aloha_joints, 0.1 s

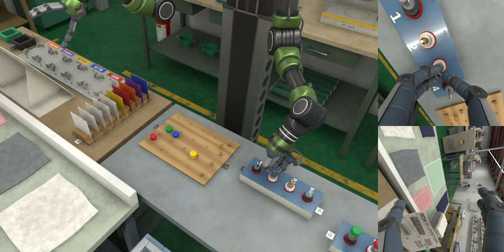R joints 14 15 117 0 -109 0, 648 -363 402, 87 -22 -44, 43 -11 90, 126, tips 0 -75 146, 12 74 147, -12 74 147. L joints 39 5 85 38 -76 108, 465 443 79, -1 0 -100, 88 -48 0, 1, tips 0 9 145, 12 -8 146, -12 -10 146. Torso joints 819. Base. Camera 1138 626 897, -56 -45 -69, -61 79 -1
[0.673, 0.082, 1.491, 0.656, -1.321, 1.890, 0.01, 0.000, 0.009, 0.145, 0.012, -0.008, 0.146, -0.012, -0.010, 0.146, 0.247, 0.270, 2.048, 0.002, -1.898, -0.001, 1.00, 0.000, -0.075, 0.146, 0.012, 0.074, 0.147, -0.012, 0.074, 0.147, 0.819, 0.000, 0.000, 0.000]

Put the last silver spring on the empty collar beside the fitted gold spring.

[0.673, 0.080, 1.462, 0.663, -1.290, 1.865, 0.00, 0.000, 0.006, 0.144, 0.012, -0.007, 0.146, -0.012, -0.006, 0.144, 0.247, 0.270, 2.048, 0.001, -1.898, -0.002, 1.00, 0.000, -0.075, 0.146, 0.012, 0.074, 0.147, -0.012, 0.074, 0.147, 0.819, 0.000, 0.000, 0.000]
